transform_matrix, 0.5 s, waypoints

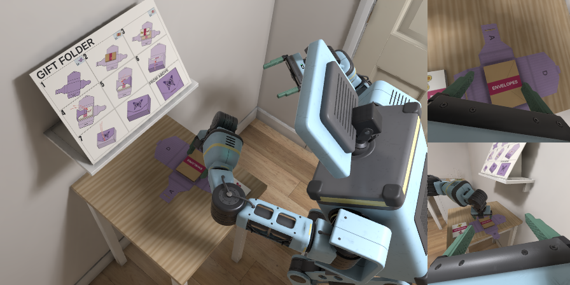R 456 -234 268, 70 69 -20, 71 -64 28, 110. L 609 68 52, 32 37 -87, 79 -62 2, 103. Base. Camera 253 774 1311, 22 -53 -82, -91 -42 2
right matrix: -0.065 0.713 0.698 0.456 0.333 -0.644 0.689 -0.234 0.941 0.278 -0.195 0.268; gripper: 0.110
left matrix: 0.529 0.788 0.316 0.609 0.695 -0.616 0.370 0.068 0.487 0.024 -0.873 0.052; gripper: 0.103
base: 0.000 0.000 0.000

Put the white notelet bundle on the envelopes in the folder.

right matrix: -0.065 0.712 0.699 0.456 0.334 -0.644 0.688 -0.234 0.940 0.278 -0.196 0.269
left matrix: 0.793 0.325 0.516 0.584 0.289 -0.945 0.151 0.081 0.537 0.030 -0.843 0.054
